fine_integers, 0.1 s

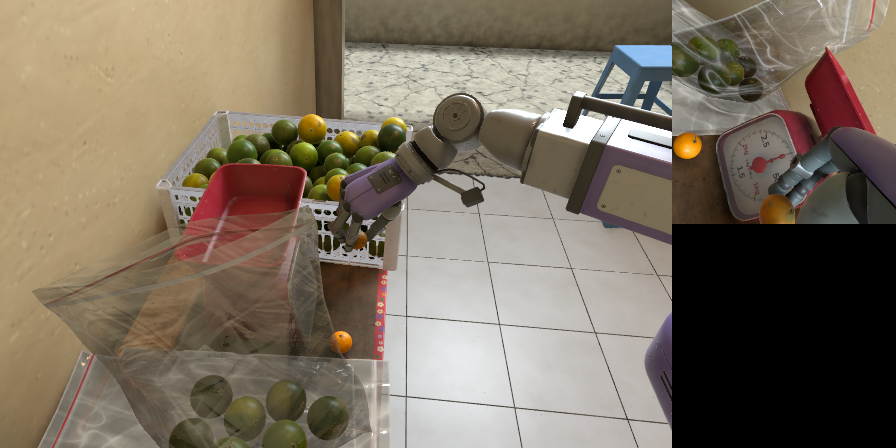R 267 591 138, 18 27 -95, -58 80 11, 26, tips 15 25 122, 24 65 123, 6 67 123, -8 30 71, -17 31 63. Camera -317 555 627, 78 9 -62, 12 -99 0
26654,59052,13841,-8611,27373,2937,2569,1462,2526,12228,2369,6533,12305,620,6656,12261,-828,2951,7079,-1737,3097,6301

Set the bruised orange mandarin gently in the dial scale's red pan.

25996,60508,20251,-10415,26886,3294,1098,1561,3313,12017,2298,6113,12224,613,6415,12179,-833,2956,6822,-1637,3097,6201
